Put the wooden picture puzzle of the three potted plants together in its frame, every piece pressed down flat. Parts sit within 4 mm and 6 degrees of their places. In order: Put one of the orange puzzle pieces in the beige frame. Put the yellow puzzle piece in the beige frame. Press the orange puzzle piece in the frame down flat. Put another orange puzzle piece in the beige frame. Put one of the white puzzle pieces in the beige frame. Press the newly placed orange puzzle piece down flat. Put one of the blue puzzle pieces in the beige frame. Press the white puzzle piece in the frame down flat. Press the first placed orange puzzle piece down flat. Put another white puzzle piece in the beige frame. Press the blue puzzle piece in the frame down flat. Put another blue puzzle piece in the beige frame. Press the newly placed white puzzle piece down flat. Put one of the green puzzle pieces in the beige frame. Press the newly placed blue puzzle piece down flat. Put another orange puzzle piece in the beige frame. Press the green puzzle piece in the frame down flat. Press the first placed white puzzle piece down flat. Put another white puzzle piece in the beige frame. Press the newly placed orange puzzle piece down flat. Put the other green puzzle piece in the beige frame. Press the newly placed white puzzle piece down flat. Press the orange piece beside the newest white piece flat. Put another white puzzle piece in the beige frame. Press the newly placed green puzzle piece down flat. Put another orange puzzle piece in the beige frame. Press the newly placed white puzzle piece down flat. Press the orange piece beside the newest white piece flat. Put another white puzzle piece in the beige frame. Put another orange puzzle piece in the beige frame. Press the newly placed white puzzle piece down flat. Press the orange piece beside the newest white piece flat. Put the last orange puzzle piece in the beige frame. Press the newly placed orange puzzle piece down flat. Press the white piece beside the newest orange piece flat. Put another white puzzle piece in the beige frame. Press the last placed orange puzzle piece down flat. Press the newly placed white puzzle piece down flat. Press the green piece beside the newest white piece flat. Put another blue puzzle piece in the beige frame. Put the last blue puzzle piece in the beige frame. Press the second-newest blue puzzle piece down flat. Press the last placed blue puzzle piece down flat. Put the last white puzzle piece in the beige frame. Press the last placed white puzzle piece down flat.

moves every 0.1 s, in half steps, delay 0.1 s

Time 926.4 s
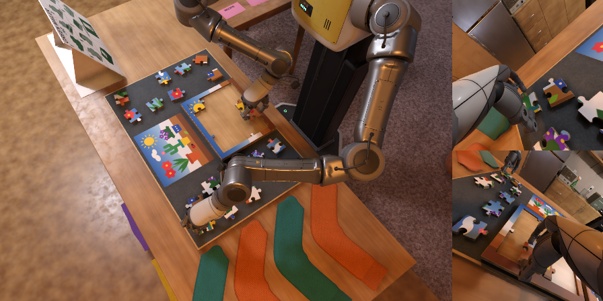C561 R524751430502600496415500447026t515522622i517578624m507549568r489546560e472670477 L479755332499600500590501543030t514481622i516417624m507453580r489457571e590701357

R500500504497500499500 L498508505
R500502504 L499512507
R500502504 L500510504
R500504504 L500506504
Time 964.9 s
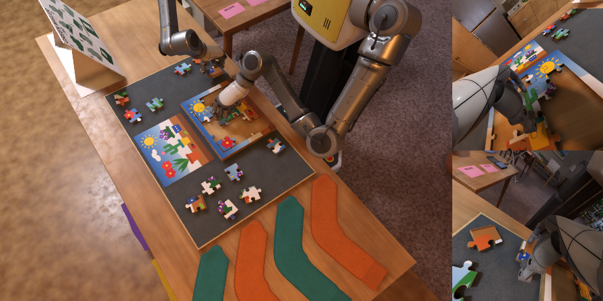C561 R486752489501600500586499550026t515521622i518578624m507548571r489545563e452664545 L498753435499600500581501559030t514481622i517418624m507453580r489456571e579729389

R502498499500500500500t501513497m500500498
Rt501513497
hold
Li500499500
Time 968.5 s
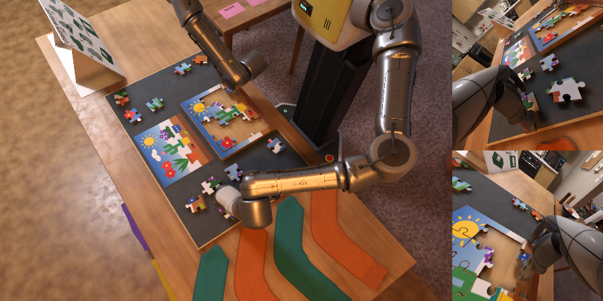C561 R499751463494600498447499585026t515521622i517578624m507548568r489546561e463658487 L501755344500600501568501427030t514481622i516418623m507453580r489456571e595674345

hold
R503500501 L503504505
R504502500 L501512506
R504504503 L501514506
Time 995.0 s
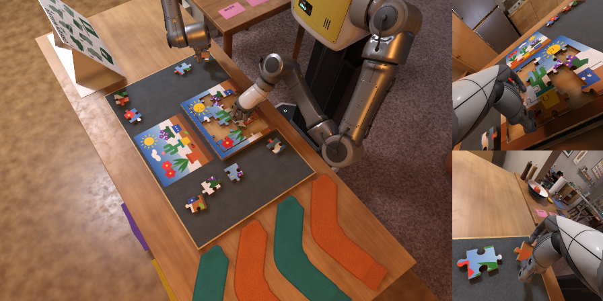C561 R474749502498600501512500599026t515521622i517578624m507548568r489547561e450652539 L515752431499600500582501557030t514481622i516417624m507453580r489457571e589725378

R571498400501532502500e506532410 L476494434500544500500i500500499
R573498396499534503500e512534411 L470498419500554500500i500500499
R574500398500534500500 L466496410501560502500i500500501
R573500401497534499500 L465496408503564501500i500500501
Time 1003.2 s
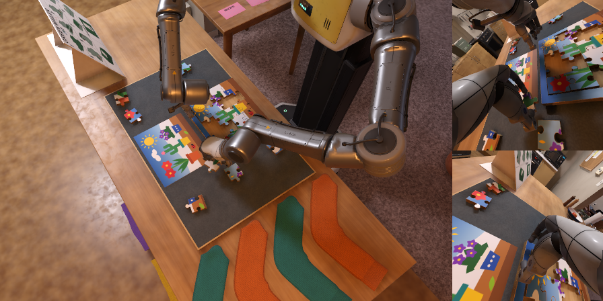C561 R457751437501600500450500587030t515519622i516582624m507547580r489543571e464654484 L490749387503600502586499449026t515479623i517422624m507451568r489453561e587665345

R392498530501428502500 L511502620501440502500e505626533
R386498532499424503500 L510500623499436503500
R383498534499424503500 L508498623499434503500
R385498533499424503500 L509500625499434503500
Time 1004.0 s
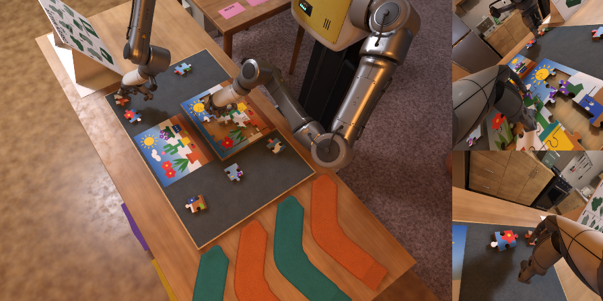C561 R412751449500600501400500502030t515519622i516582624m507547580r489543571e453643511 L494749435498600504594500533026t515479623i517422624m507451568r489453561e576711370

R426506522498450501500 L509502580497458499500
R453512513499466503500 L509504554497472499500
R472514507497480504500 L507508532497484499500
R489514501496490502500 L505508511497492499500
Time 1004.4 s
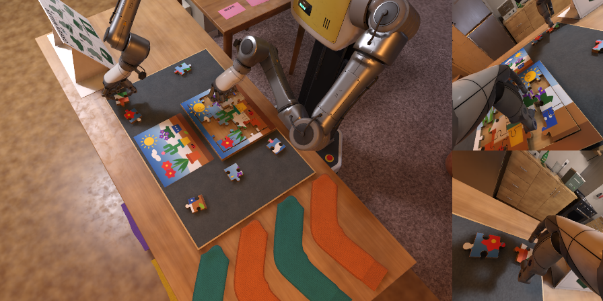C561 R398753453500600501405500470030t515519622i516582624m507547580r489543571e451646521 L495750450497600503582501557026t515479623i517422624m507451568r489453561e565722390

R497510499 L504510503
R503506501
hold
hold
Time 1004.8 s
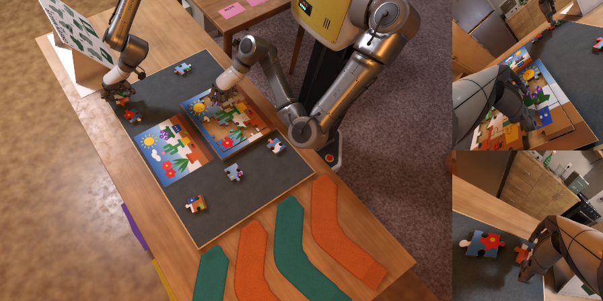C561 R397755453500600500405499468030t515519622i516582624m507547580r489543571e451649522 L495751451497600502581501559026t515479623i517422624m507451568r489453561e564723393

hold
hold
R504498498
L504500498
L504500496
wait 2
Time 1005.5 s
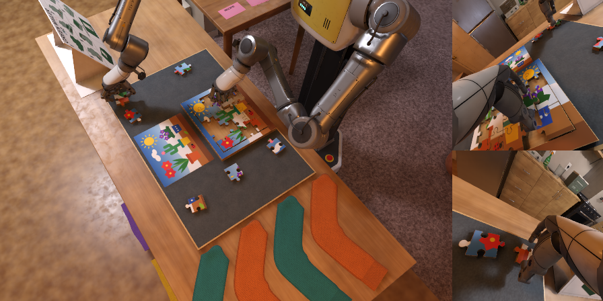C561 R397755453500600499405499468030t515519622i516582624m507547580r489543571e451649522 L495751451497600502581501559026t515479623i517422624m507451568r489453561e564723393

hold
R506504499 L504498500506500504500
R508510498 L504498500510500506500
R508512498 L504500498
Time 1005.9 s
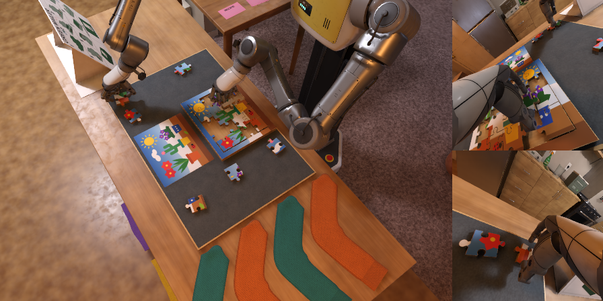C561 R397756453500600499405499468030t515519622i516582624m507547580r489543571e451649522 L496751451496600505581500559026t515479623i517422624m507451568r489453561e565724393

R504508500 L504500498
R503506501 L502506499501500502500
L503508501
L503508501
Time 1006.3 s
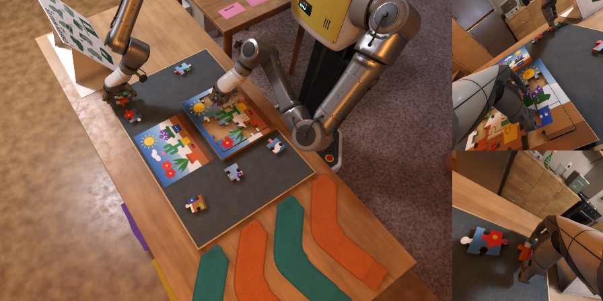C561 R397758452500600499405499468030t515519622i516582624m507547580r489543571e451651521 L495752451494600507581501559026t515479623i517422624m507451568r489453561e567724392

hold
L504502498
hold
hold
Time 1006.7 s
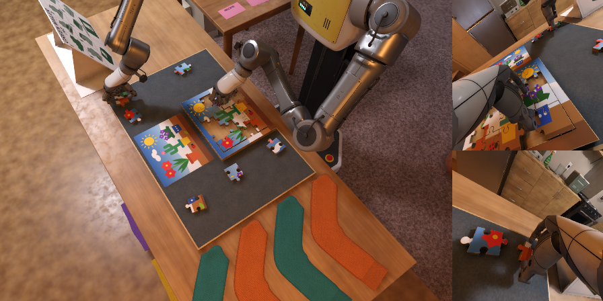C561 R398758452500600499405499468030t515519622i516582624m507547580r489543571e451651521 L496754451494600507581501559026t515479623i517422624m507451568r489453561e568725392

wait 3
R506496499
R508496498
hold
hold
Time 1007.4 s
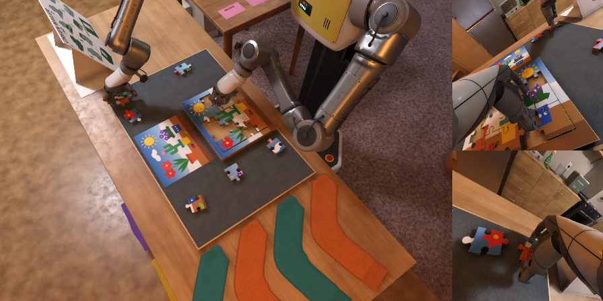C561 R398758452499600499405499468030t515519622i516582624m507547580r489543571e451651521 L496754451494600507581501559026t515479623i517422624m507451568r489453561e568725392

hold
Lt502488497i501511496
Rt501504501i501496500 Lt501495499i500505499
Lt500501500i501500500
Ri501495500 Li500499500
Rt500500499i500497499
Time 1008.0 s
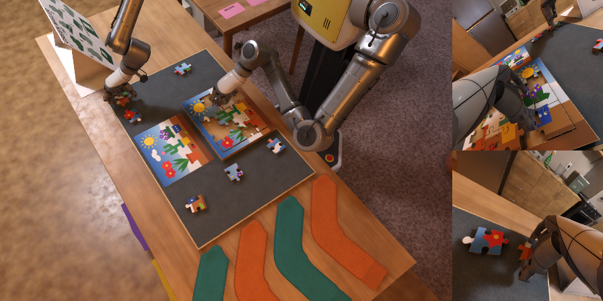C561 R398758452500600499405499468026t515521623i517580624m507547580r489543571e451651521 L496754451494600507581501559026t515479623i517422624m507451568r489453561e568725392

Rt500503499i500495498m500500498r500500498 Lt499503500i499496500m500501503r500501503
Rt500503499m500500496r500500497 Li499496500m500502507r500502506
Rt501506499i501494499r500500497 Lt500501500m500502508r500503507
Rt501507499m500500497r500500497 Lm500500507r500501506
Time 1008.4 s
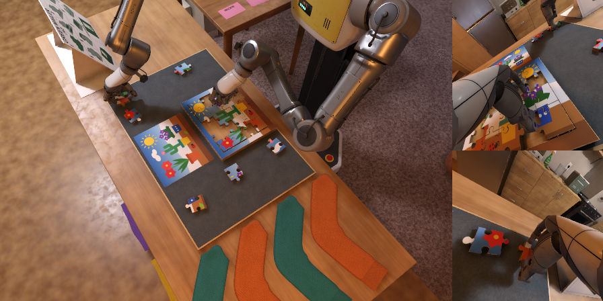C561 R398758452500600499405499468026t515521622i517578623m507547578r489543569e451651521 L496754451494600507581501559030t514482623i516419624m507453571r489455564e568725392

R503496501t500508499i501493499m500500497r500501497 L505494502m500500505r500501504
R503494501t501508499i501492498m500500497 L508488503r500500503
R502486499t500509498i501491497m500500497r500501498 L521488505494500496500e487494502
R504478498t501510498i502490497m500500497r500501498 L534492510487500491500
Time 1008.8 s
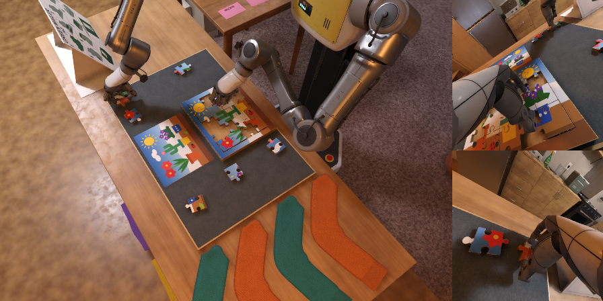C561 R398758452500600499405499468026t515521622i517578624m507547574r489544566e451651521 L496753451494600507581501559030t514481622i516418624m507453579r489456570e568725392

R504468500t501511498i502489497r500501497 L533502508487500491500
R505464502t501512497i502488496m500501498 L521510505493500495500m500499501
R504470500t501513497i501487496m500501498r500501498 L510512502
Rt501513497m500501498 L504510500
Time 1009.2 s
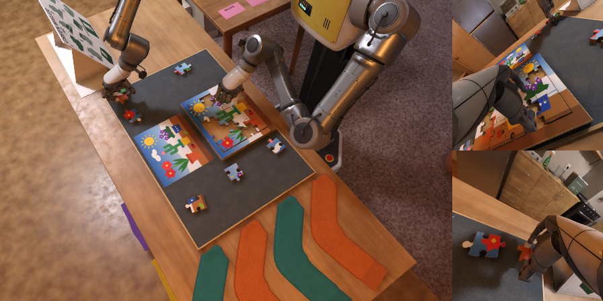C561 R398753452499600499405499468026t515521622i518578624m507548571r489545562e451647522 L501753452499600500581501559030t514481622i516418624m507453580r489456571e566725394

Rt501513497m500500498r500501498 L502506499
Rt501513497
Rt501513497 Li500499500
Rt501513497
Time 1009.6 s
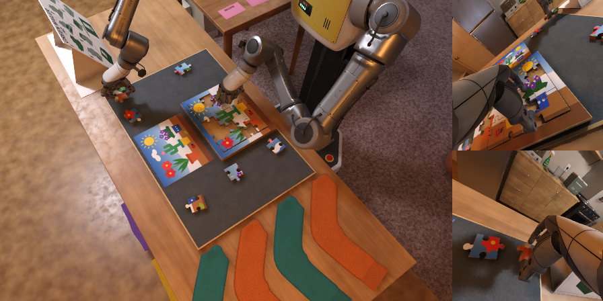C561 R398751452499600499405499468026t515521622i517578624m507548568r489547560e451646523 L502754452499600499581501559030t514481622i516418623m507453580r489456571e567726394

Rt501513497
Rt501513497 L504494500
Rt501513497 L504486498
Rt501513497 L500480487
Rt501513497 L494480470500502500500
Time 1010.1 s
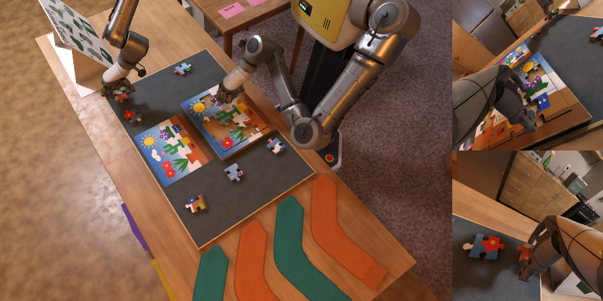C561 R398751452500600499405499468026t515521622i517578624m507548568r489547560e451646523 L502753452499600500581501559031t514481622i516417624m507453580r489456571e567726394

R516492496500494500500t501513497 L488486441500504500500e512472447
R534484492498486501500t501513497 L480492411500506500500e526462427
R563484484496474500500t501513497 L475496387500506500500e540454411
R593490476496464497500t501513497 L472498373500508500500
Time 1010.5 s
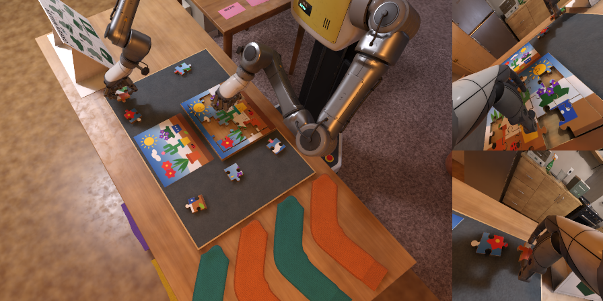C561 R402749451499600498408499462026t515521622i517578624m507548568r489547560e451644524 L498751438500600499583501556031t514481622i516417624m507453580r489456571e569721385

R619496469496454497500t501513497 L471498367501508502500
R632498465497448499500t501513497 L470498365501508502500
R640500463499444498500t501513498 L470498365501508502500e548442431
R640500463501442497500t501513498 L469496366499508503500e543440438
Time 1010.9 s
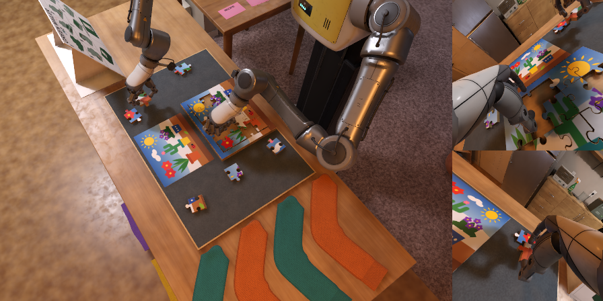C561 R426749444501600496425498434026t515521622i517578624m507548568r489547560e451640527 L492751411500600500586500551031t514481622i516417624m507453580r489456571e580711368

R640500463501442497500t501513497 L469496366499508503500e537444448
R641500465499444498500t501513497 L469498366501508502500e532450457
R641500465499444498500t501513497 L469498366501508502500e525454465
R640500463501442497500t501513497 L469498366501508502500e515456472
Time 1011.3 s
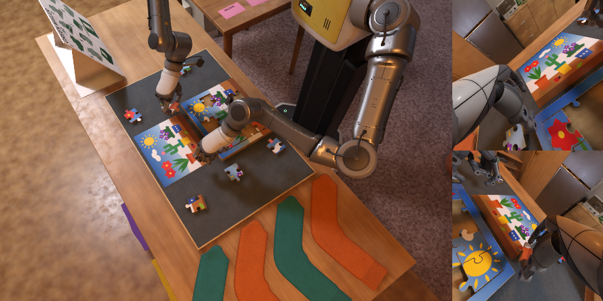C561 R454749437502600497457498410026t515521623i517578624m507548568r489547560e452639524 L485751384500600500589500546031t514481622i516417624m507453580r489456571e587699357

R640500463502442499500t501513497 L469496366499506503500e507460479
R640498463502444499500t501513497 L469498368499506503500e496462484
R641500465501444497500t501513497 L473500384499506503500
R640498463499442498500t501513497 L478502406499506503500
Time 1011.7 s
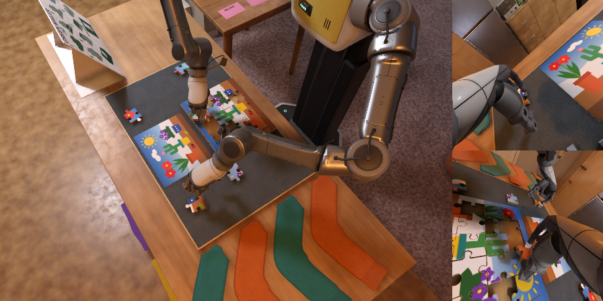C561 R482749429503600499496499400026t515521623i517578624m507548568r489547560e454636511 L478751357500600500591500542031t514481622i516417624m507453580r489456571e590690352

R637500465499444498500t501513497 L486510436
R637498465500444500500t501513497 L492516462498502501500
R620498471500450500500t501513497 L496518484
R598498478500460500500t501513497 L500514496
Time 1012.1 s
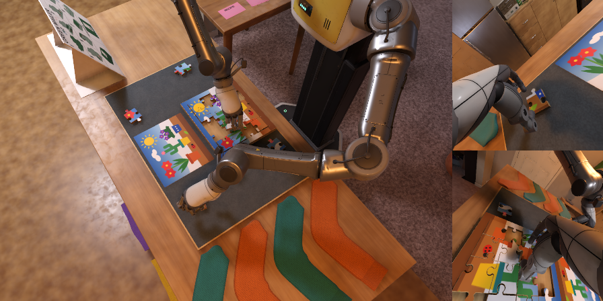C561 R509749421503600500535499406026t515521623i517578624m507548568r489547560e464632489 L475753344499600500592501539031t514481622i516417624m507453580r489456571e588687351

R567502486501472497500t501513497 L502510504
R543506492501482497500t501513497
R521508498t501513497
R507508501t501513497
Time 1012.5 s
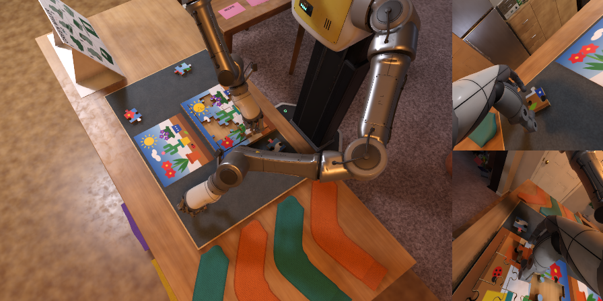C561 R522750418504600501551499414026t515521623i517578624m507548568r489547560e475628474 L475755344499600500592501539031t514481622i516417624m507453580r489456571e587689352

Rt501513497
R501502502t501513497
Rt501513497
Rt501513497
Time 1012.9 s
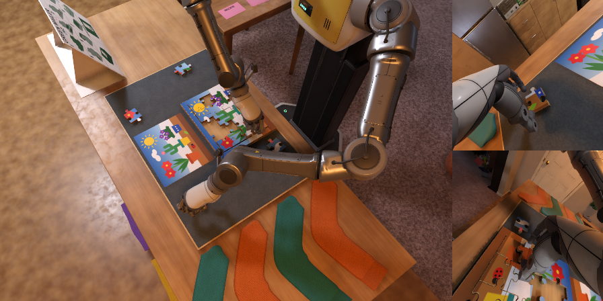C561 R522751418504600501551499414026t515521623i517578624m507548568r489547560e475629473 L475755344499600500592501539031t514481622i516417624m507453580r489456571e587689352

Rt501513497
Rt501513497
R500498504t501513497 L499496503
R498498505t501513497 L498496505
Rt501513497
R500500504t501513497
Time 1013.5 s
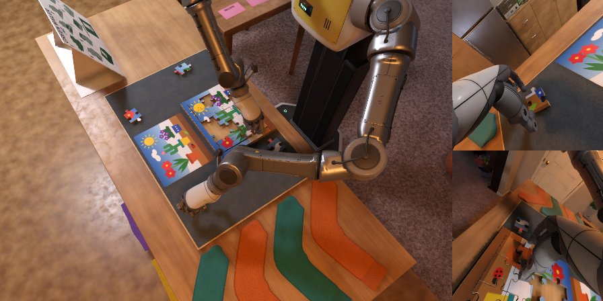C561 R522751418504600501551499414026t515521623i517578624m507548568r489547560e475629473 L475755344499600500592501539031t514481622i516417624m507453580r489456571e587689352

Rt501513497
Rt501513497
Rt501513497 L500498504
Rt501513497 L500504504
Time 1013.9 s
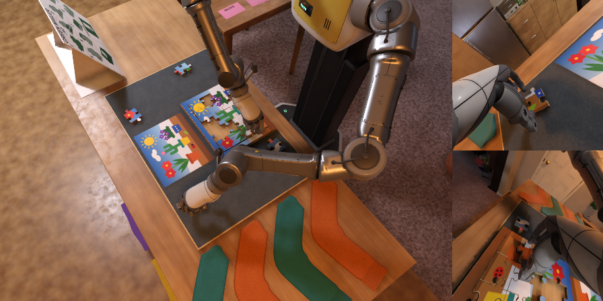C561 R522751418504600501551499414026t515521623i517578624m507548568r489547560e475629473 L475755344499600500592501539031t514481622i516417624m507453580r489456571e587689352

R502502504t501513497 L502510504
R502506504t501513497 L502512504
R502510504t501513497 L501510502
R502510504t501513497 L501506502
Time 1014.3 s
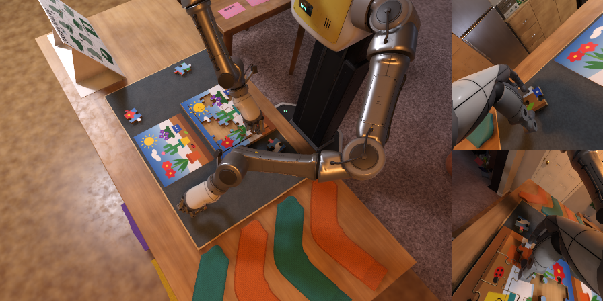C561 R522752418504600501551499414026t515521623i517578624m507548568r489547560e475630473 L475757345499600500592501539031t514481622i516417624m507453580r489456571e587690352

R502506504t501513497
Rt501513497
Rt501513497
Rt501513497
Rt501513497
Rt501513497
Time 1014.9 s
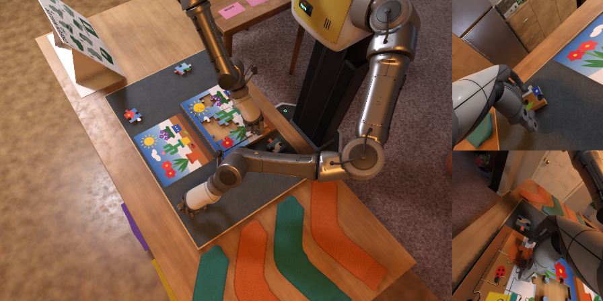C561 R522754418504600501551499414026t515521623i517578624m507548568r489547560e474632473 L475758345499600500592501539031t514481622i516417624m507453580r489456571e587691353

R501496502t501513497
R501490502t501513497
R502486504t501513497
R500484504t501513497
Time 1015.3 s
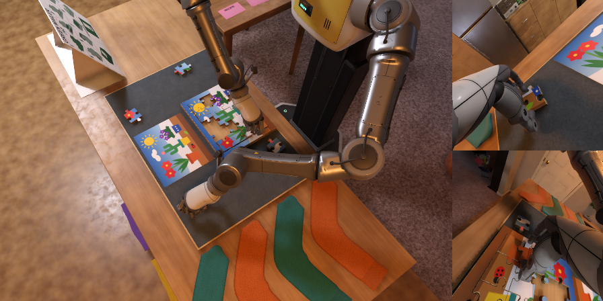C561 R522753418504600501551499414026t515521623i517578624m507548568r489547560e474631473 L475758345499600500592501539031t514481622i516417624m507453580r489456571e587691353

Rt501513496
Rt501513496
Rt501513497
Rt501513497
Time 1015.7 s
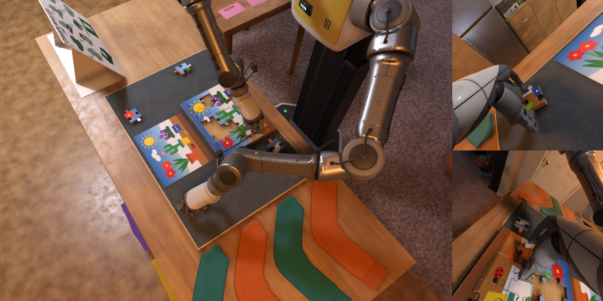C561 R522751418504600501551499414026t515522622i517578624m507548568r489547560e475629473 L475758345499600500592501539031t514481622i516417624m507453580r489456571e587691353

Rt501513497
R502500504t501513497
R501502502499500498500t501513497
R501506502t501513497
R502510504t500513497
R502510504t500513497
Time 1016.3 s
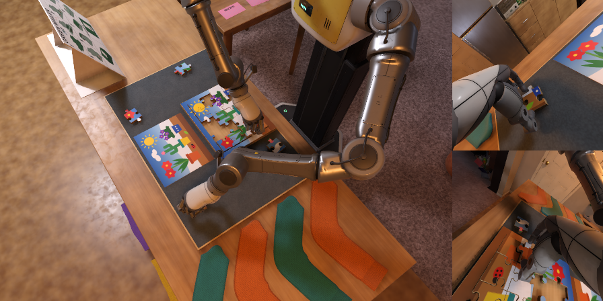C561 R522752418505600501551498414026t515522622i517578624m507548568r489547560e474630473 L475758345499600500592501539031t514481622i516417624m507453580r489456571e587691353

R501506502t500513497
R501502502t500513497
Rt500513497
Rt500513497
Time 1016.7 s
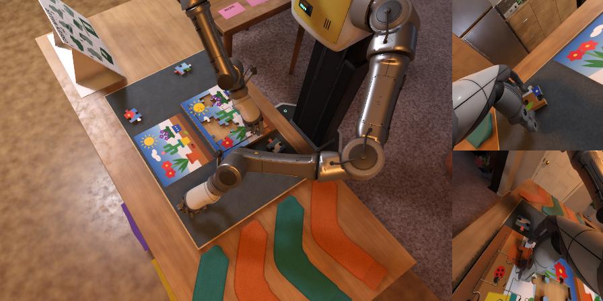C561 R522754418505600501551498414026t515522622i517578624m507548568r489547560e474632473 L475758345499600500592501539031t514481622i516417624m507453580r489456571e587691353

Rt500513497
Rt500510498i501490497 Lt500499500i500502500
Rt500503499i500497499 Lt501495500i501505500
Rt500499500i500501500
Li500504500
Rt500498500i500502500 Lt500501500i500502499
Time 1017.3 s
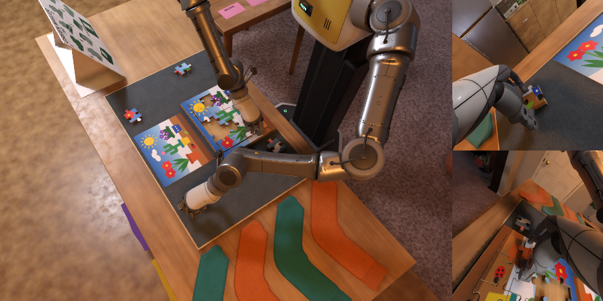C561 R522754418505600501551498414026t515521622i517579624m507548568r489547560e474632473 L475758345499600500592501539026t515478623i517421624m507453580r489456571e587691353

Rt499497501i499504500m500499504r500499503 Lt500498499i501505498m500500498r500500498
Rt500498500m500499507r500499505 Lt500497499m500500496r500500497
Rm500498508r500499506 Lt501494499i501507499r500500497
R500498504m500500506r500499506 Lt501493499m500500497r500500497
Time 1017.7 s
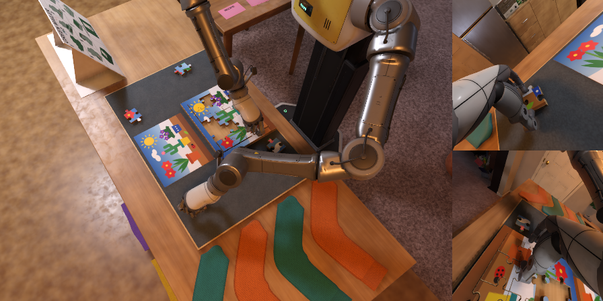C561 R522754418505600501551498414030t514519623i516582624m507547572r489546563e474632473 L475758345499600500592501539026t515479622i517422623m507452578r489456569e587691353

R498492505m500500505r500499505 L502494504t501492498i501508498m500500497r500500497
R493488508r500498504 L502490504t501491498i501509497m500500497r500500497
R481488516498498505500 L501480502t501490498i501510497m500500497r500499497
R470496524496498509500 L499472503t501489498i501511497m500500497
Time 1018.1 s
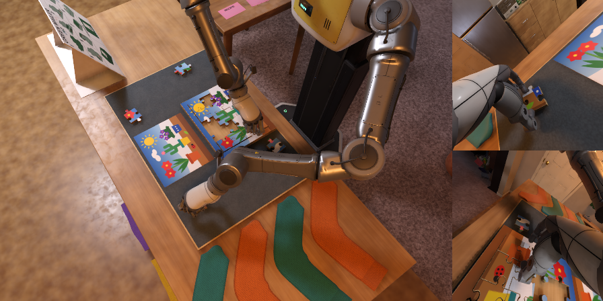C561 R521753419505600501551498414030t514519622i516583624m507547579r489544570e474631474 L475758345499600500592501539026t515479622i517422624m507452574r489456565e587690352

R475506522 L499462503t501488498i502512497m500500497r500499498
R487512513497500504500 L500460504t501487497i502513496m500500497r500499498
R498514505 L502470504t501487497m500499497r500499498
R501510502501500502500 L503486501t501487497r500499498
